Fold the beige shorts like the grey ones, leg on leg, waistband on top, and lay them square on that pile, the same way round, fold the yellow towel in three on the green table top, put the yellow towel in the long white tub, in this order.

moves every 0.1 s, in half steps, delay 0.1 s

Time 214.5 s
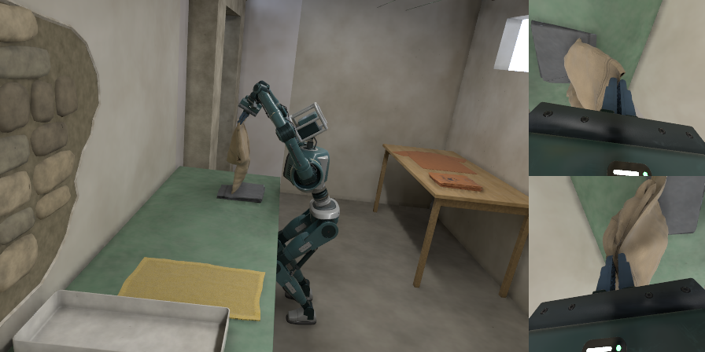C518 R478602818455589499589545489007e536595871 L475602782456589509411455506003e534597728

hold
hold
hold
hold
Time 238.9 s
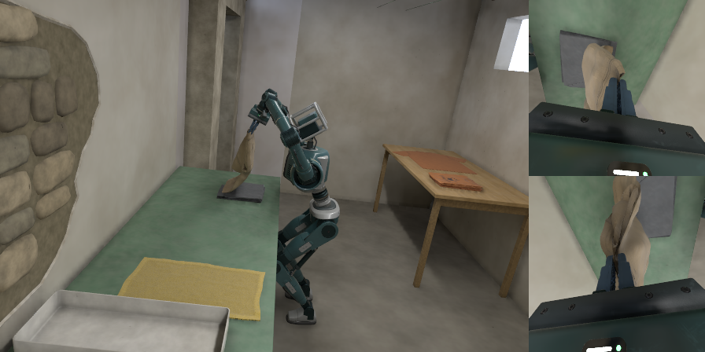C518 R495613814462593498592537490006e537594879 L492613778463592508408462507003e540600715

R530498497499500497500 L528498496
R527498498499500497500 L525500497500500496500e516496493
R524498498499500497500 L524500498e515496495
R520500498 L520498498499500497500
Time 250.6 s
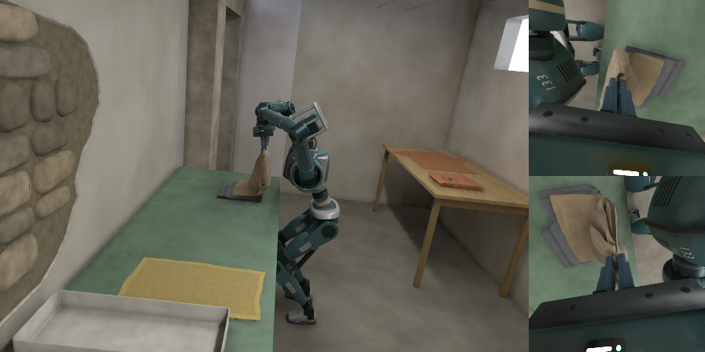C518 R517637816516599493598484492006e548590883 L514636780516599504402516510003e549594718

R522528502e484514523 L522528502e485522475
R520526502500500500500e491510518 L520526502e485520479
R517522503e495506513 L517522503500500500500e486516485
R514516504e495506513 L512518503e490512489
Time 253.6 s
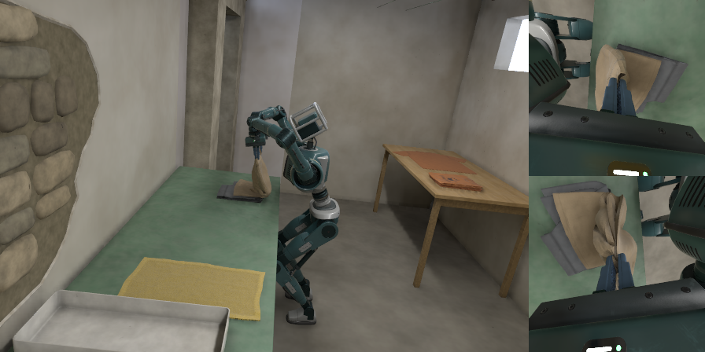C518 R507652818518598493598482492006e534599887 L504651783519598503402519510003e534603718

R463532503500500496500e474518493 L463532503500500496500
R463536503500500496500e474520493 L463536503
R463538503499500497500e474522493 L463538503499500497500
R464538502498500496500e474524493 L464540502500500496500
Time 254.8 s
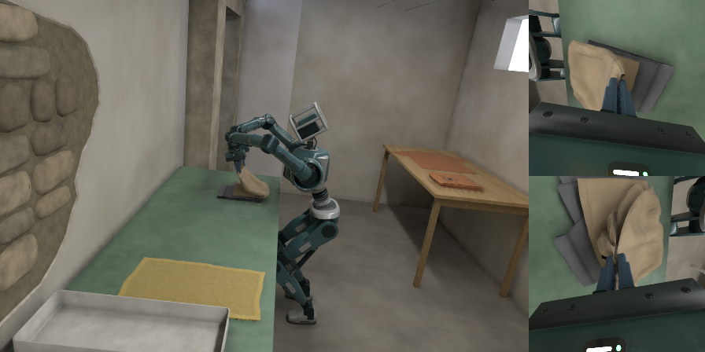C518 R483675821526596492596473492006e517614882 L480675785528596502404528510003e515614728

R466532503 L466534503499502497500
R466532503499500497500 L467532504499500497500
R468530502499500497500 L470530503499500497500
R470528503499500497500 L472528504499500497500
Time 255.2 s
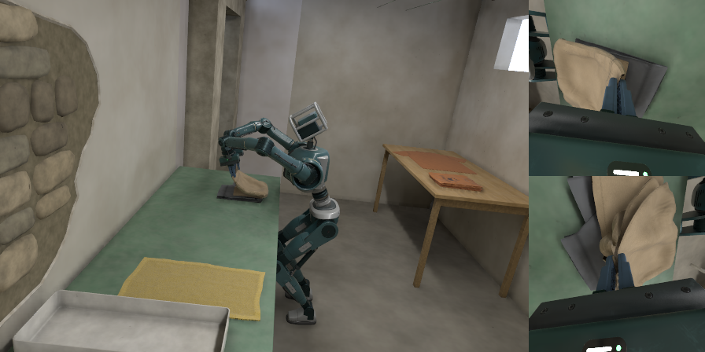C518 R476682822529595492595470493006e513621879 L473682786530595502405530510003e509620733

R472528504499500497500e486522480 L473528502499500497500
R475526503499500497500 L473526502499500497500
R476524502 L476526502
R477522503501500498500 L477522503501500498500
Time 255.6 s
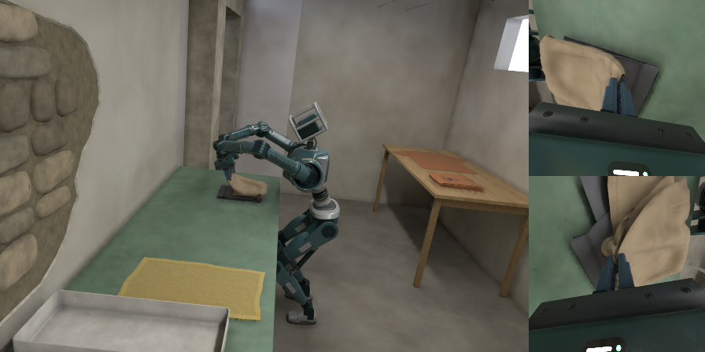C518 R470688822532595491594468493006e510626875 L467688787533595501406532510003e505625738

R480520502501500498500 L480520502501500498500
R483518501499500497500 L485518502499500497500
R489510503 L490510501
L497504501
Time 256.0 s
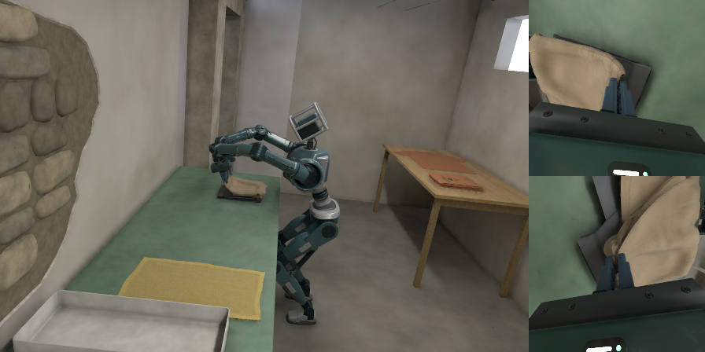C518 R466693823533594492594466493006e507631872 L462693788534594502406534510003e503629741

hold
hold
hold
R495504501501500498500 L495504501501500498500
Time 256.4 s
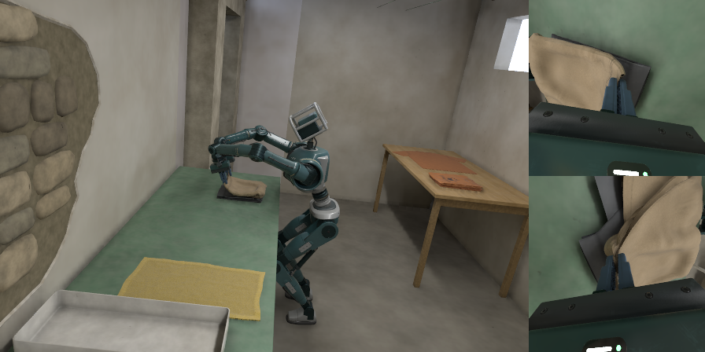C518 R465693823533594492594466493006e507632872 L462693788534594501406534510003e502630742

R490510501 L489508503500500496500
R485516502500498496500 L486514503
R484518504499498495500 L484518504500502496500
R482518503499500495500 L484520504500502496500
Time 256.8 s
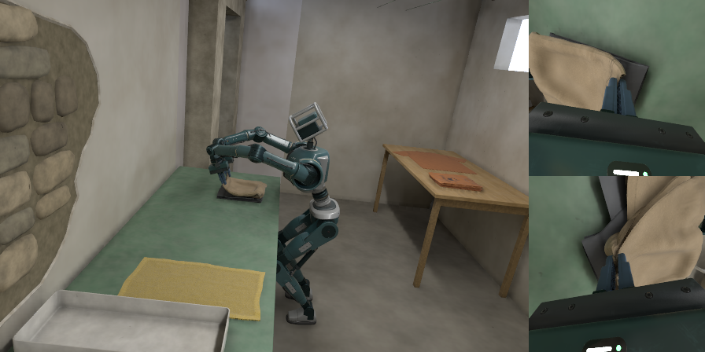C518 R463695823535593492593465493006e506634870 L460695788536593502407536510003e501632744

R482520503500500496500 L482522503499500495500
R481522505500500496500 L482520503499500495500
R482524503499500495500 L482522503500500493500
R482522503500500493500 L484522504500500493500
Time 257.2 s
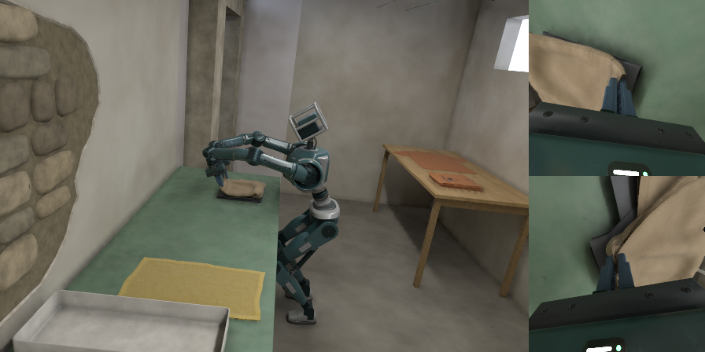C518 R460699824538592492592461494006e504641865 L456699789540592501409539510003e499639750

R484520504 L486520503
R486518503500500496500 L489516503499500497500
R491516504 L492514502500500496500
R496510500 L495510501
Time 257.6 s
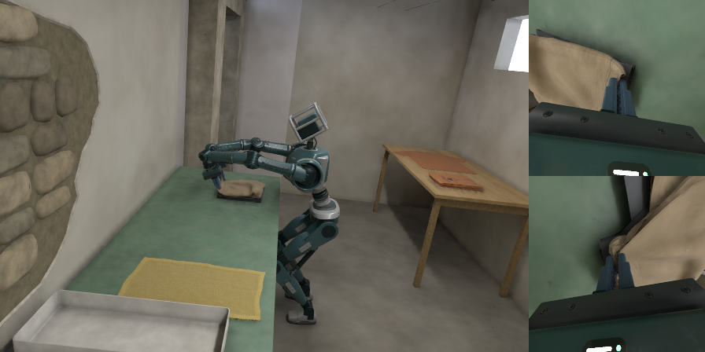C518 R456704825542590491590457494007e503650856 L453703790543590501410543510003e497646757

L497504501
hold
hold
R497502501500500500505 L500500500499500502510
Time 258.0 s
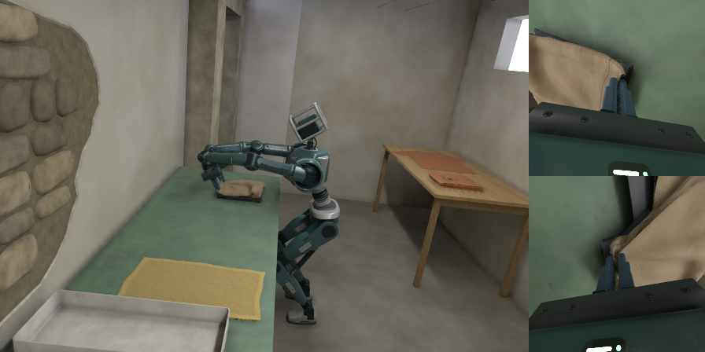C518 R456705825543590491590457494007e503653854 L452705790544590501411544511003e497648760

R499502502501500503506 L500500500500500504500
R499502502 L499502502500500504500
R499500502500500504507 L499502502500500504507
R498504499500500504500 L497504501
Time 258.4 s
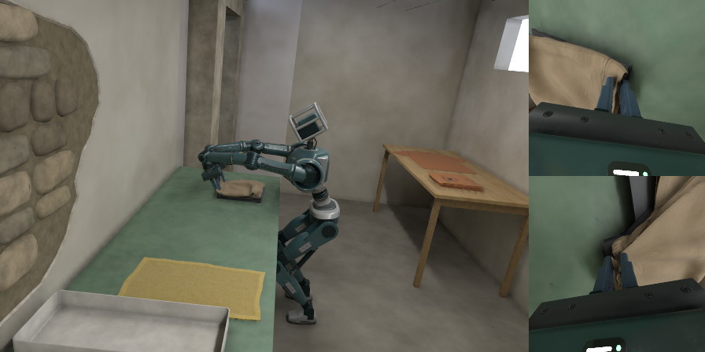C518 R455705825542591492590458494013e503652856 L452705790542591501410542510013e497647758

R495504501500500504500 L496502500500500504500
R493504500501500510500 L495504501501500510500
R493506500501500514500 L491506499501500514500
R487506502501502517500 L488506500501500517500
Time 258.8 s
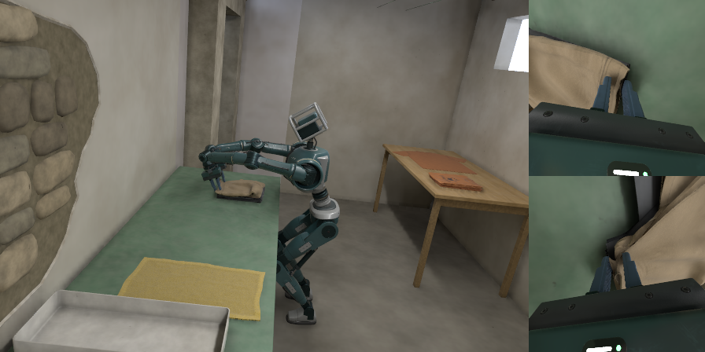C518 R455706825538592492592462494020e503649859 L452706790538592501408538510020e497645756

R483508501502502520503 L483508501502498520503
R480508502501502522500 L480506502504498521500
R478504501501500522500 L478506501503500523500
R474504501501500522500 L476504502501500522500e503492479
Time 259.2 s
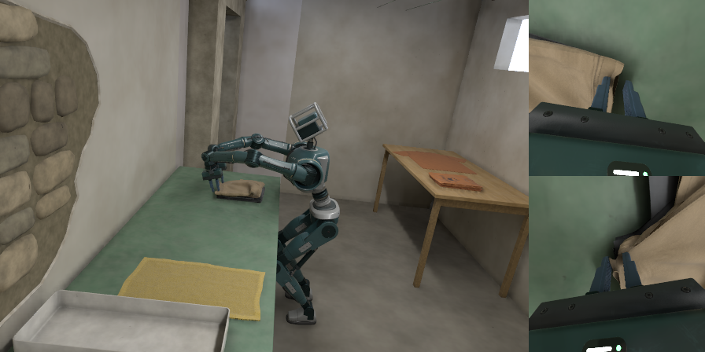C518 R451708826524597493597475492020e503643865 L448707790525597503404524510023e498641751

R473504502501502522500 L473504502501498522500e503494483
R475504503501502522500 L475504503501498522500
R478500501501502522500 L478500501501500522500
R486494501502502520500 L486494501503500518500
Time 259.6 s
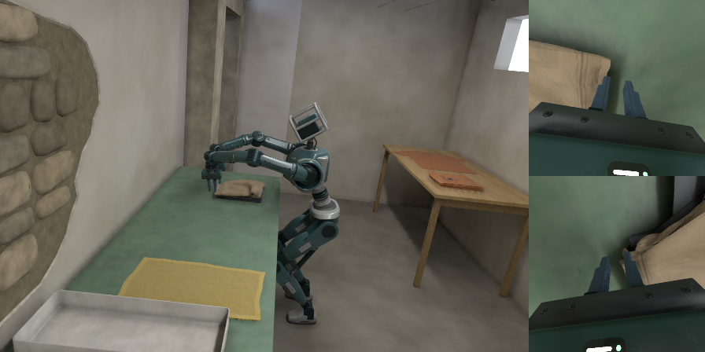C518 R446709826509599494599491492023e504640868 L443708791509600504401508510023e499639747

R493486500502500515500 L493488500503500514500
R496474500501500510500 L496474500501500510500
R497460501500500507500 L497458501499498509500
R500454500500500507500 L499452502500498507500
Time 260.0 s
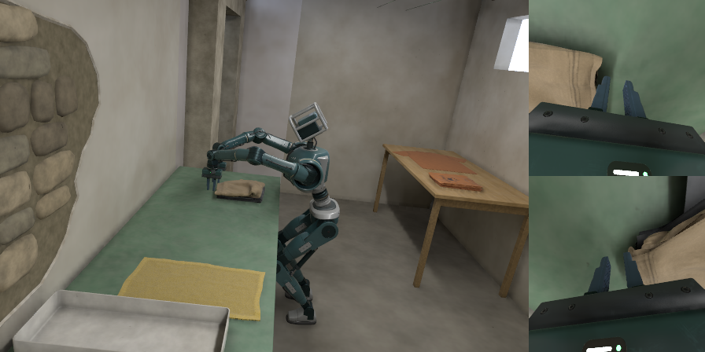C518 R444706826497600495600503491023e506635871 L441705791498600505401497510023e501635743

R503454499 L503454499
R505454499 L505456496
R511454497 L509456496
R516452496 L515452498
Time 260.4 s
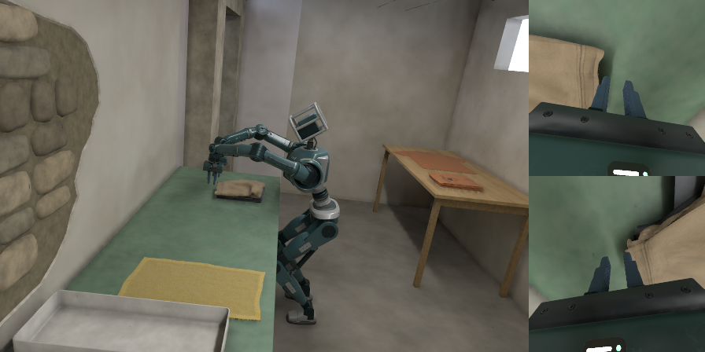C518 R444696826494600495599506491023e508629872 L441695791494600505401494509023e503629742

R522452495 L523450497
R525450494 L525450494
R527450493499500497500 L528450491499500497500
R530452492 L533452492
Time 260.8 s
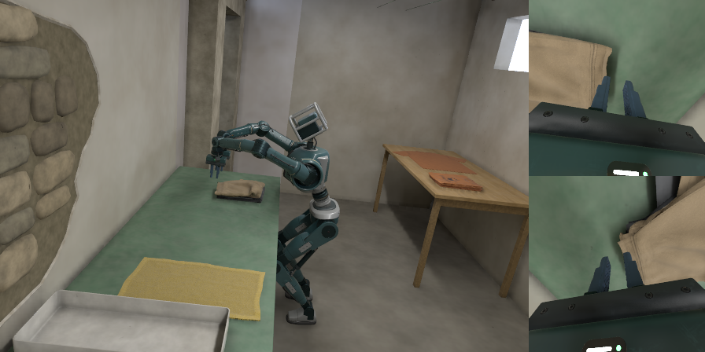C518 R448685825494600495599506491023e511623874 L445685790494600505401494509023e506623739

R535454493 L535454493
R536454494501500498500 L535454493
R536456494 L536456494501500498500
R536462494 L536460494
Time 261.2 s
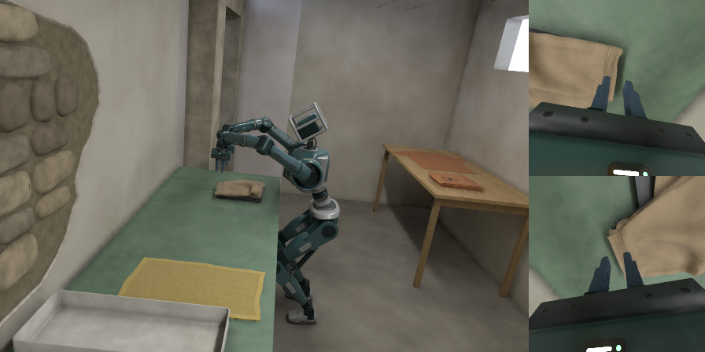C518 R455675824495600495599505491023e515617876 L452675788495600505401495509023e511617735

R536466494501500498500 L536466494499500497500
R535470496499500497500 L535470496
R534474497499500497500 L534474497499502497500
R534476497 L534476497
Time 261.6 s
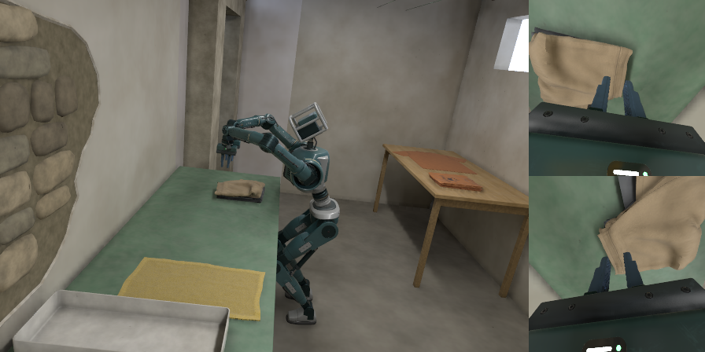C518 R463667822496600495600503491023e519612878 L460667787497600505400496509023e515613731

R537478497 L536478498499500497500e522480487
R539478498499500497500 L539478498e523480488
R540480499 L540480496e523484486
R542482497 L542482497501500498500e520488482
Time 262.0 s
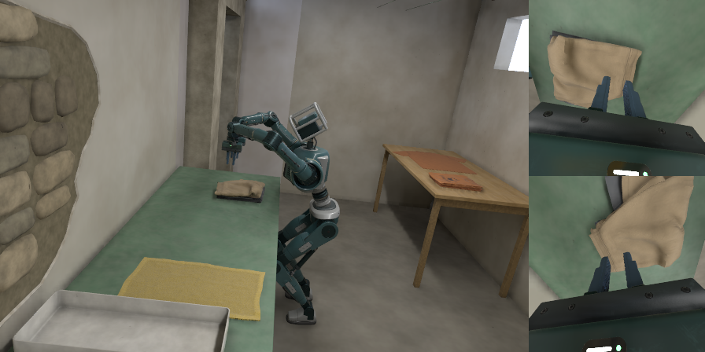C518 R471662822497600495600502491023e523608881 L468662786498600505400497509023e520609728

R543482495501500498500 L542482497e520488482
R544484496 L544484496499500497500e522488483
R544488496499498497500 L544488496
R546490497 L546490497499500497500
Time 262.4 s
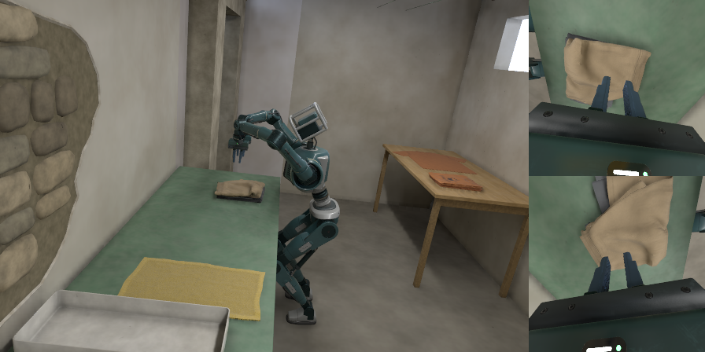C518 R480658821498600495600501491023e527604883 L477658785499600505400498509023e525606724

R543492498501500498500 L542492497
R527496498 L527494498501500498500
L510498499
R500500500
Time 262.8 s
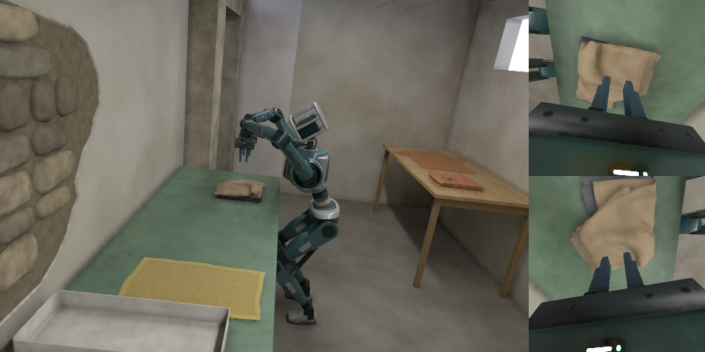C518 R489657820499600495600500491023e530602885 L486656784500600505400499509023e528605720

hold
B499500500
B491501500
B478502500
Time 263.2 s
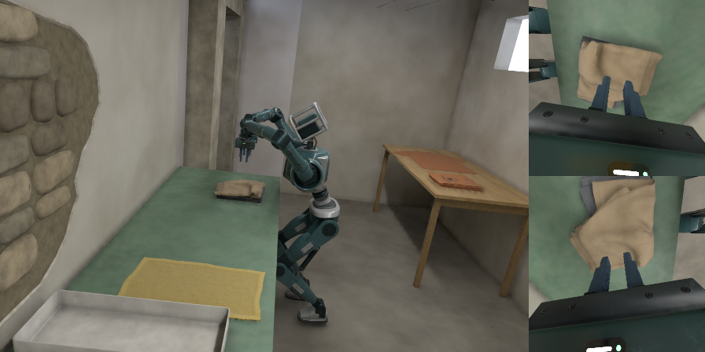C518 R489657820499600495600500491023e530602886 L486656785500600505400500509023e529605720

R503498499500500500500 B462503500
B451503500
B444504500
B445504501
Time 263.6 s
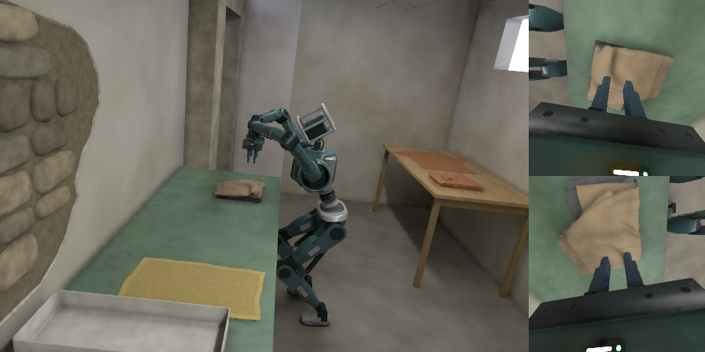C518 R502657818500600495600500491023e544602884 L500657783501600505400500509023e543605718

B451504501
B461503500
B476502500
hold
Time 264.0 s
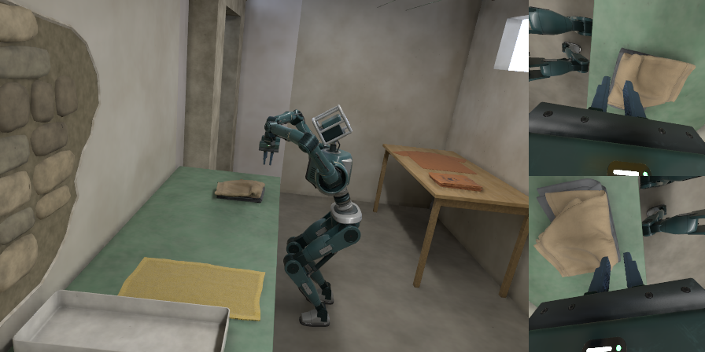C518 R524656815500600495600500491023e565602881 L521656780500600505400500509023e564605715

hold
hold
hold
hold
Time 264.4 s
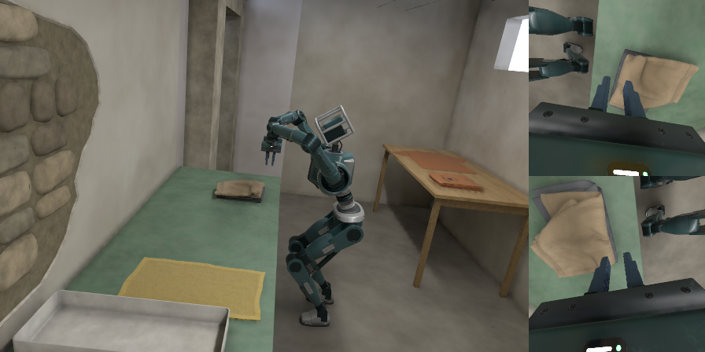C518 R525657815500600495600500491023e567602881 L522657780500600505400500509023e566605715

hold
R495512509502500501503 L495512501499500502503
R494526517501500503509 L490524505499500502509
R490536524501500503500 L486536508498500503500
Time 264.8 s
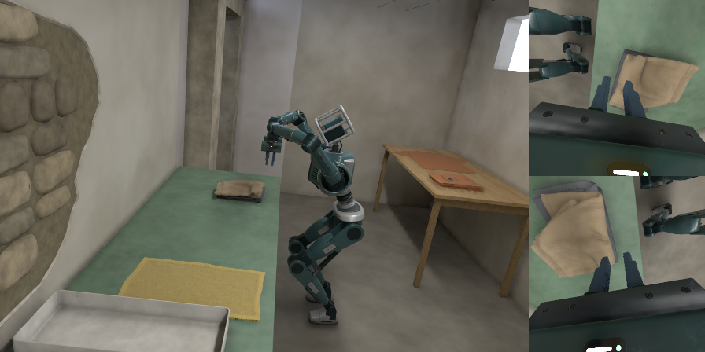C518 R525657816499600496600500491024e567602881 L522657780500600505400499509023e566605715

R488540528502500504506 L483542509500500504516
R489546531502500504500 L483546509500500504500
R488548532501500505507 L483548509499500506523
R486550536503500507500 L482550510497500505500
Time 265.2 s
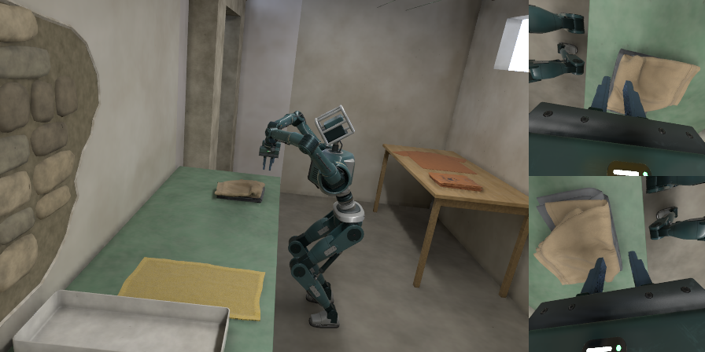C518 R523666821497600497600503491038e566605886 L519666781497600504400497509025e563607717

R486552536504502505507e499510518 L479550511497500505518
R487552534502502504500e500510516 L478550510499500506500
R488550532501500505506 L480550509499500506506
R489546531503500507500 L483546509499500506500
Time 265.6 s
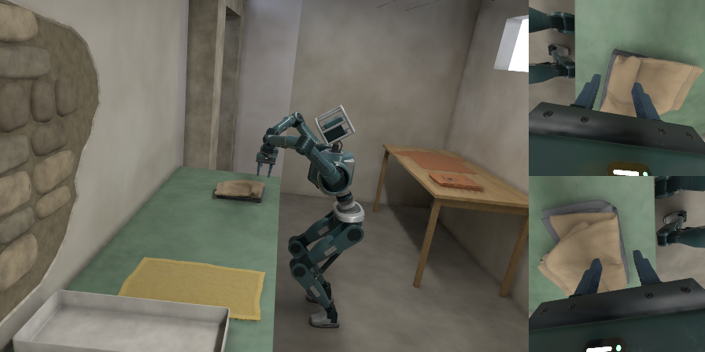C518 R520677829493600499599507491052e566607890 L515677784493600502401493509052e558610719

R487542530504500505504 L483542509500500504504
R488536523502500504500 L486536508498500503500
R492530521 L490530505498500503500
R495516513 L493516503
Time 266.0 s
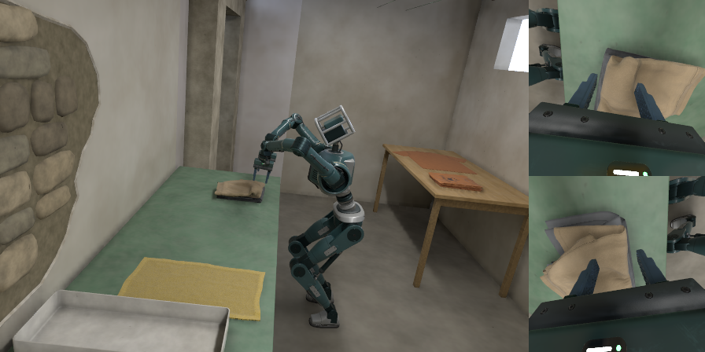C518 R518687835490599501599510491062e565610894 L512686786490599501401490509062e555612722

R498504503
hold
hold
R500512500 L500512500
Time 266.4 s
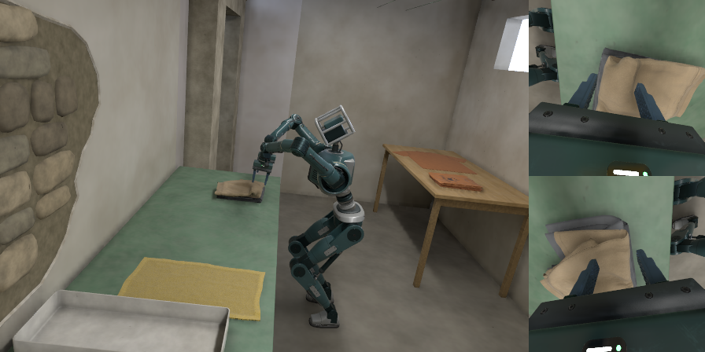C518 R517689836489599501599511491062e565611895 L511688786489599501401489509062e554613723

R500526500 L500526500
R500536500 L501538503
R501540498502500501500 L501540503
R499542497 L501542503
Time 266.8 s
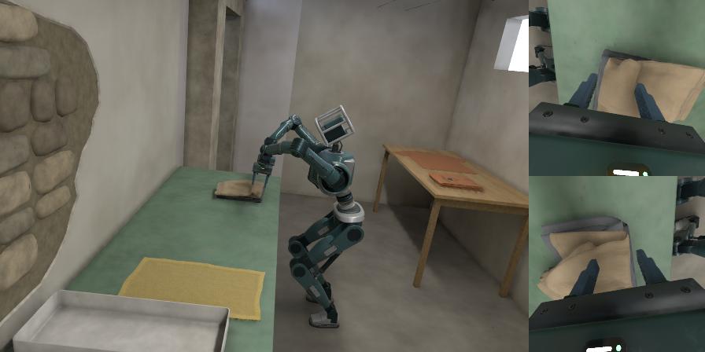C518 R517693836489599501599511491062e563613894 L511693786489599501401489509062e552614724

R498542499 L501542503e489508510
R498538499 L499536502
R500530500e486522508 L500528500
R500518500e489520510 L500518500
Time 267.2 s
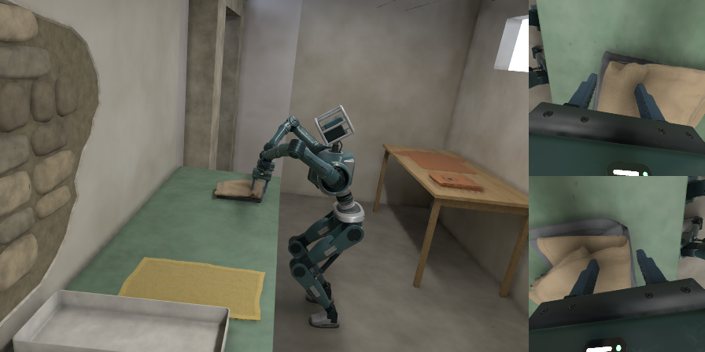C518 R517702836489599502599511491062e560615893 L511701787489599501401489509062e550616726

Re496510507
hold
L500500500
hold
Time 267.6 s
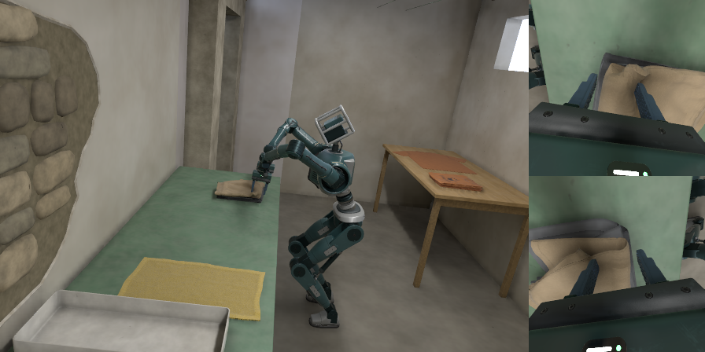C518 R517704836489599502599511491062e558618894 L511704787489599501401489509062e549617726

hold
hold
hold
L498500499
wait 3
R500504500 L500502500
R500508500 L500506500
R500510500 L502510501
R500510500 L502512501
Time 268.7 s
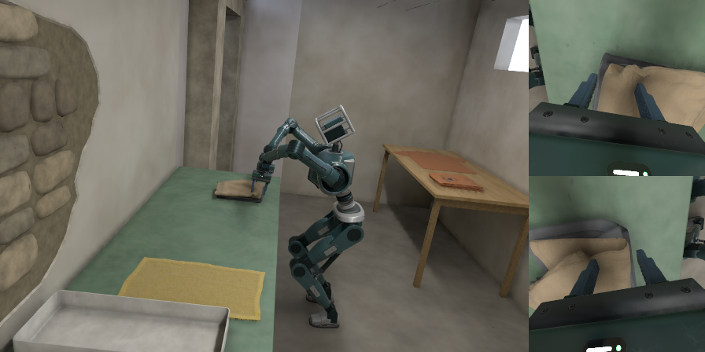C518 R517705836489599502599511491062e558619894 L511704787489599501401489509062e549617726

R500510500 L500510500
R500510500 L500510500
R500510500499502502500 L500510500
R500510500 L502510501
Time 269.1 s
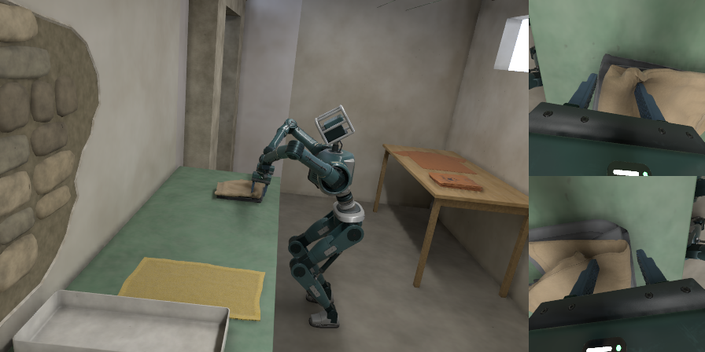C518 R517707836489599502599511491062e557619894 L511706787489599501401489509062e548618726

R500510500498500499500 L502510501
R498510499 L500512500
R498508499
R500504500 L500504500
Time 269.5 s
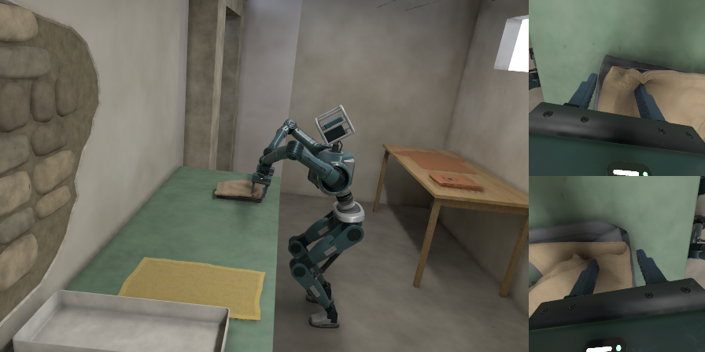C518 R517709836489599501599511491062e557620894 L511708787489599501401489509062e548619727

hold
L500502500
hold
R499502502500500500494 L498502499502500501494
R496502500 L496504500
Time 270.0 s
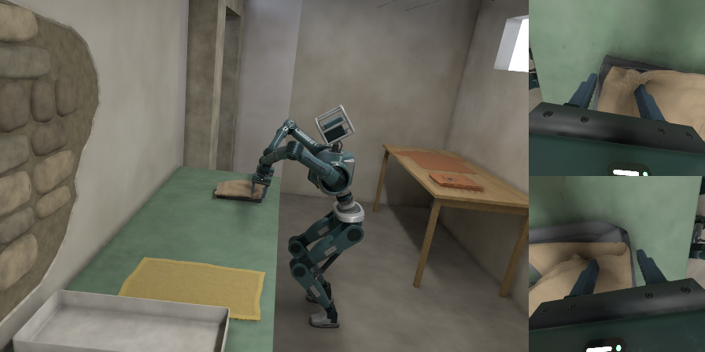C518 R517710836489599501599511491062e557621894 L511709787489599501401489509062e548619727

R493504500501500503492 L496504500500498500494
R493502500 L495502501499500502500
R495502501501500503494 L493502500501500503494
R493500500501500503500 L493502500501500503500
